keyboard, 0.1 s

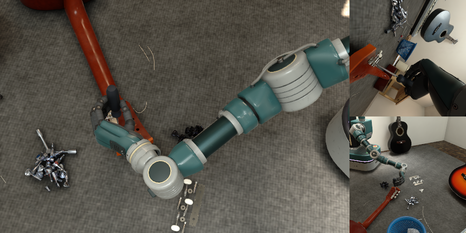R -69 844 459, -4 18 98, -100 6 -5, 19, tips 4 28 123, 22 61 125, 4 63 126, -13 63 123, -27 63 109. Camera 1004, 7 88 46, 100 -8 0

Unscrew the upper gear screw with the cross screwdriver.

> x15
